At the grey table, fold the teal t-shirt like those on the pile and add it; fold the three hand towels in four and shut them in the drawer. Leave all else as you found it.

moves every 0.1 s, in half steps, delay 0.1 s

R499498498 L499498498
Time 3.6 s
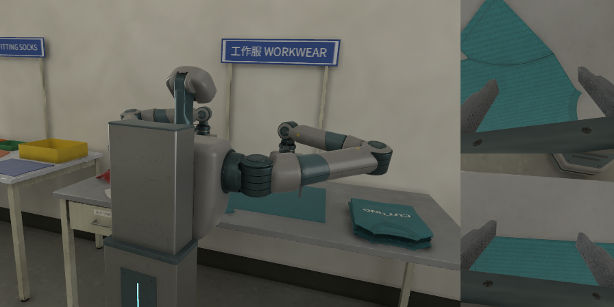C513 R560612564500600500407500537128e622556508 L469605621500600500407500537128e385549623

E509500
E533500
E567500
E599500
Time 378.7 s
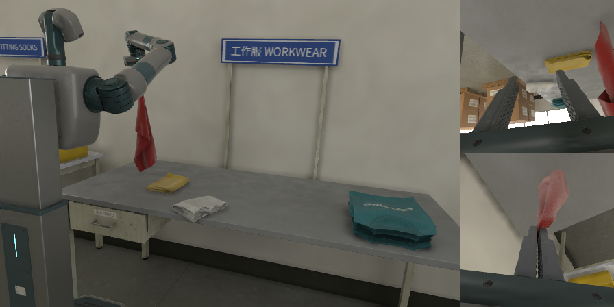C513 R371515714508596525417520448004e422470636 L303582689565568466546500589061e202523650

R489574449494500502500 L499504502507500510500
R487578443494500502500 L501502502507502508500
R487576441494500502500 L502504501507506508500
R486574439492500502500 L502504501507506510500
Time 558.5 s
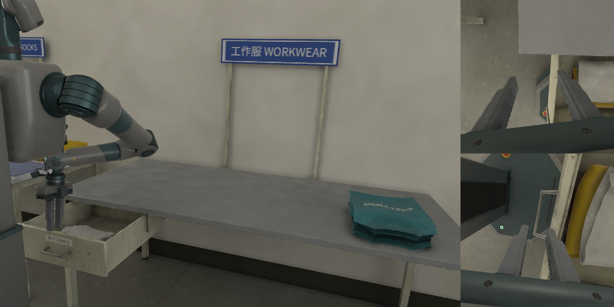C513 R334648531498600491528510595028e407570581 L290613621500600500599500489065e214510613

R491552478531500491500e427560474 L488482522500490500500
R493552483531500493500e433556472 L489484518500492500504
R494550487529500493500 L492488515500494500500
R498546492527500494500 L493490512501494502500
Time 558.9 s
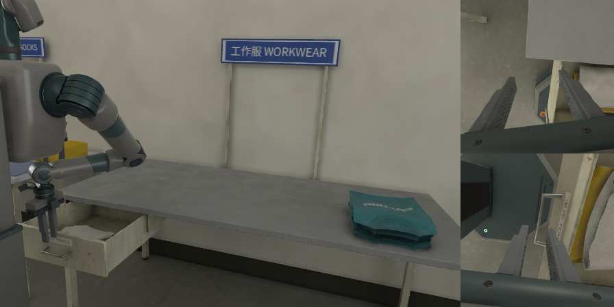C513 R333656528502600506528494596028e398578577 L288611624500600500600500494069e212509612

R498540494521500494500 L497490509502494501500
R501532496517500495500 L498492507
R501520498
R501510498506500498500 L498496501500498500500
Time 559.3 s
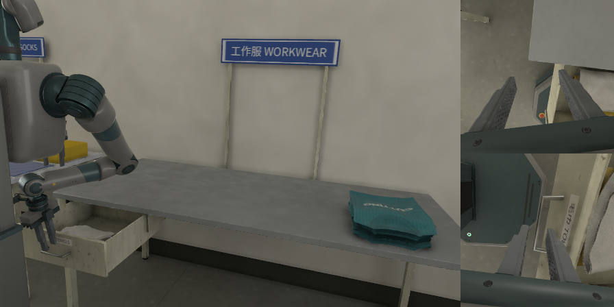C513 R332664527506598519528480594028e389586572 L287610626500600500600500497069e211508612

hold
hold
L501498498
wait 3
R501500498 L503498497
R503500497
hold
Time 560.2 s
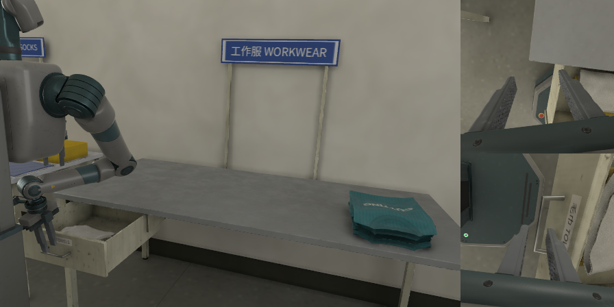C513 R332664527506598520528479594028e389587571 L287610626500600500600500498069e211508611

hold
L501498496
hold
hold
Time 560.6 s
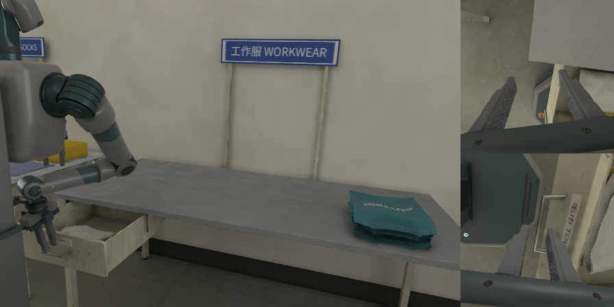C513 R333664527506598520528479594028e389587571 L287610626500600500600500498069e211508611

R501506502504500499500
R501514504510500497500
R504526507515500495500
R505534509519500494500
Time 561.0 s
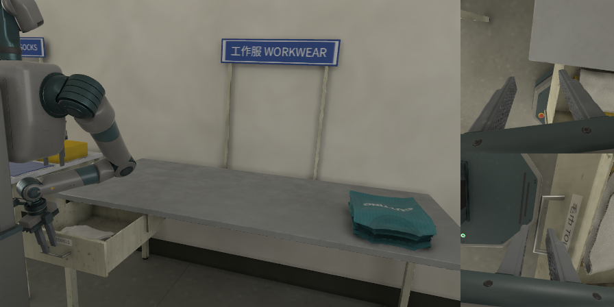C513 R333666528507597524527475593028e387588570 L287610626500600500600500498069e211508611

R505538511521500494500
R506538513521500494500
R505532511517500495500
R503524510516500497500
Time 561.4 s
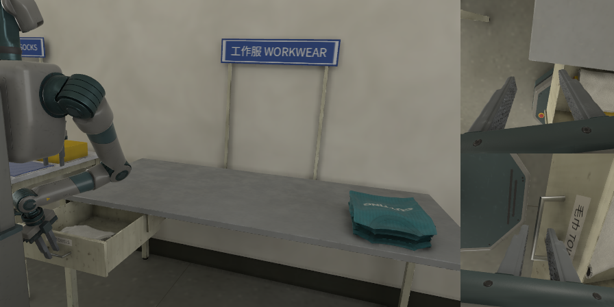C513 R334673530511593535526463589028e383592566 L287610626500600500600500498069e211508611

R503514503
hold
R502502499
R501500498500500500484
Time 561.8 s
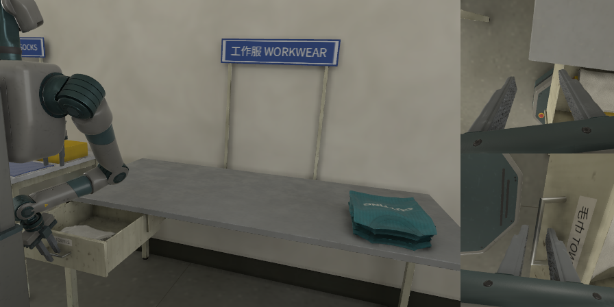C513 R334675531511591539526459588028e382594564 L287610626500600500600500498069e211508611

hold
hold
hold
R501498498500500500488
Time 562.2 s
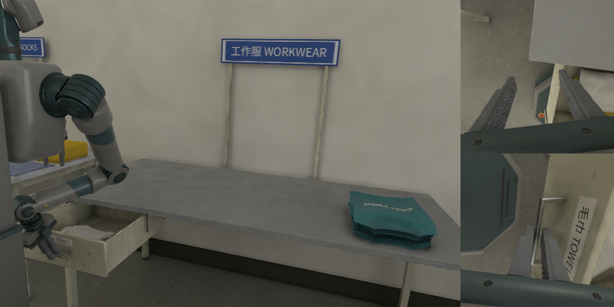C513 R334675531511591539526459588012e382594564 L287610626500600500600500498069e211508611

hold
R502498499
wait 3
R504498507
R508498519
R511498530
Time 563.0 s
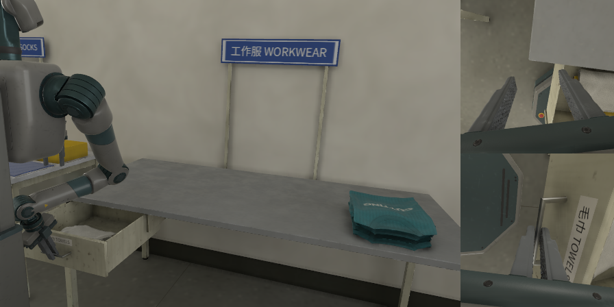C513 R334675531511591539527460587010e383593565 L287610626500600500600500498069e211508611

R514498540e512472528
R516498545
R516498554
R518498559
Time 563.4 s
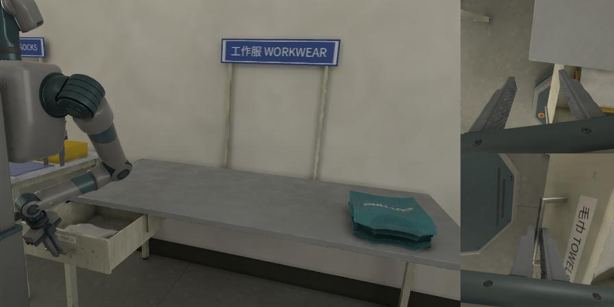C513 R336675538511592538527460588010e386589569 L287610626500600500600500498069e211508611

R519498565
R521498569
R522498575
R523498577
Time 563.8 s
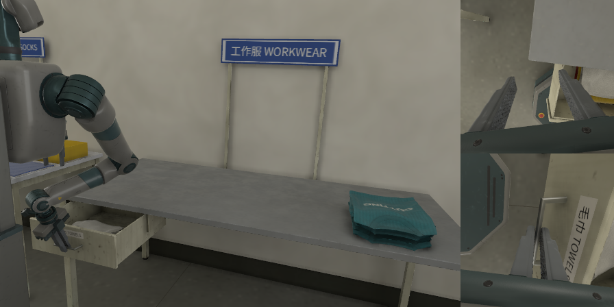C513 R339675547511592538527460588010e391584573 L287610626500600500600500498069e211508611

R524498581e529450533
R525498582
R523498583
R523498583
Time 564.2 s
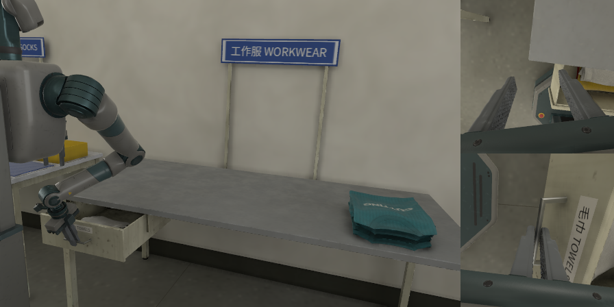C513 R343675561511592538527460588010e398575580 L287610626500600500600500498069e211508611

R522498581e539468513
R522498581e549480504
R522498579e545480503
R521498577
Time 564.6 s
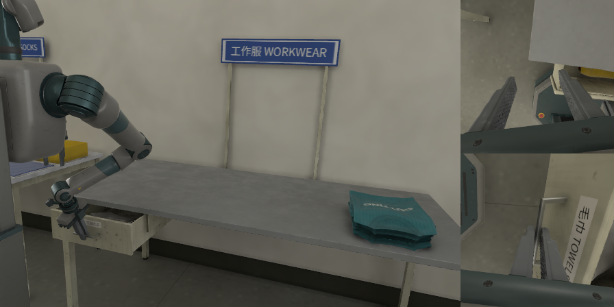C513 R347675574511592538527460588010e406570581 L287610626500600500600500498069e211508611

R517498572
R516498566
R514498562
R513498557e521490500
